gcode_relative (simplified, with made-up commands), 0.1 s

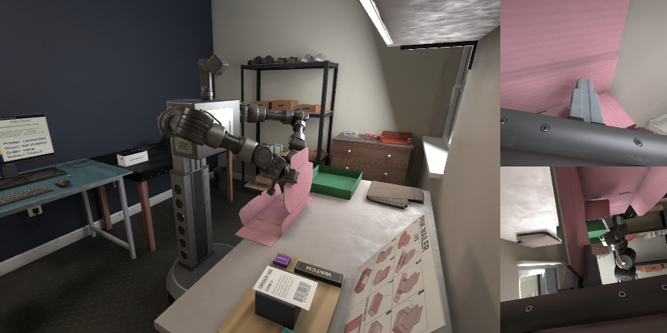R 569 -59 978, 1 81 -58, -100 -4 -7, 3. L 493 233 794, 37 -28 -89, 90 -15 42, 0. Base. Camera 978 -995 1374, -53 79 -31, 83 55 0

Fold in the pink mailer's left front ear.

T1 G91 G1 X0.0 Y0.0 Z0.0 A0.0 B0.0 C0.0 S0.0
T2 G91 G1 X-20.1 Y12.0 Z0.5 A0.8 B0.5 C-2.6 S0.1
